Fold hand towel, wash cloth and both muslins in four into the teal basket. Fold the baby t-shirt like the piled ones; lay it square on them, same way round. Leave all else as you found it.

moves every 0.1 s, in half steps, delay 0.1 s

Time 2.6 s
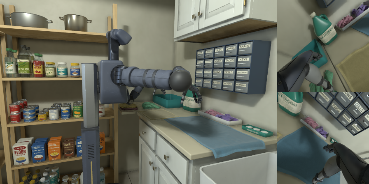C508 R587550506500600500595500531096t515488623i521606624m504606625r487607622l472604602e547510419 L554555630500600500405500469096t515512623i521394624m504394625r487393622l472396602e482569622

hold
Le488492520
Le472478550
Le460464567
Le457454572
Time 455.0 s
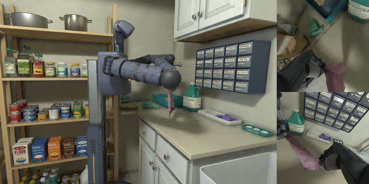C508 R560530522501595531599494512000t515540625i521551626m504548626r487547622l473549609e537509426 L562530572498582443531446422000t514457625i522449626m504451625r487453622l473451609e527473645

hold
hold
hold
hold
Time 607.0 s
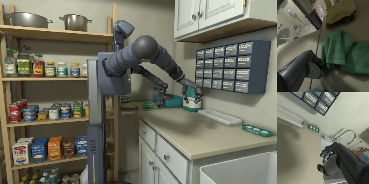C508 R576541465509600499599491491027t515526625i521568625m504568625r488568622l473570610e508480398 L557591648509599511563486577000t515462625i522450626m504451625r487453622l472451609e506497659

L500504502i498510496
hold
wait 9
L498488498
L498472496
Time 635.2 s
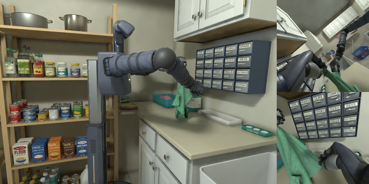C508 R596533517506563577594471516000t515539626i523551626m504550626r488547622l472549609e528489412 L583495554516577438484564575000t512458624i521449626m504449626r487453622l472451609e521502652

R518486486493504491500 L515504504498476500500
R517484488493506493500 L515504504496476500500
R517482490495506491500 L517504506498476498500
R515484490495504491500 L517506506498476500500
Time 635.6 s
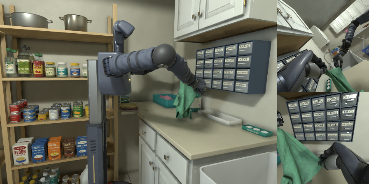C508 R600530514513566574593466514000t515539626i523551626m504550626r488547622l472549609e527485412 L587496555526575440471566570000t513458624i521449626m504449626r487453622l472451609e516500655

R515484490493504491500 L517506504498476500500
R515482490493506491500 L517506504498478500500
R515482492493506491500 L517504504498478500500
R515482492493504491500 L517506504498476500500
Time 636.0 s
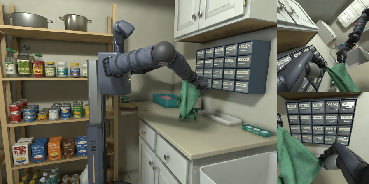C508 R604526512521569570591460513000t515539626i523551626m504550626r488547622l472549609e527483412 L591497557536575444460566563000t512456623i521450625m504450625r487453622l472451609e514498656

R515482492493504493500e501476506 L517506504498476498500
R515480492493506493500e501476506 L515506504498476498500
R515480492493506491500e501480506 L515506504496476500500
R513482494493504491500 L517504506496476500500
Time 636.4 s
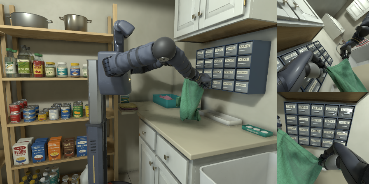C508 R607522510527571565589455512000t515539626i523551626m504550626r488547622l472549609e527479413 L595498558546573450450568554000t512456623i521451625m504449626r487453622l472451609e513496656

R514482496495504491500 L517504504498478500500
R516482496495504491500 L519506504498478500500
R515482494493504491500 L519506504498476500500
R513482494493506493500 L517506504498476500500
